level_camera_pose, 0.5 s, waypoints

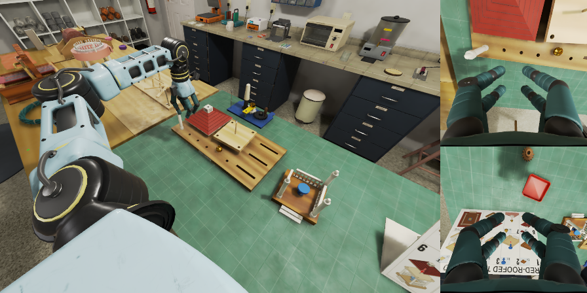R 492 270 -93, 0 100 0, -83 0 55, 26, tips 19 -22 131, 19 21 131, -19 22 131, -19 -21 131. L -135 405 563, 0 100 -1, 81 -1 -58, 25, tips 19 21 130, 19 -21 131, -19 -21 131, -19 21 131. Base. Camera 590, 0 74 67, 100 0 0
R623567227500600500417500555026t500500500i500500500m500500500r500500500 L466601391500600499581499442025t500500500i500500500m500500500r500500500 B500500500

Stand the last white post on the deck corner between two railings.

L449604406500600500581500441025i500501499r500499500
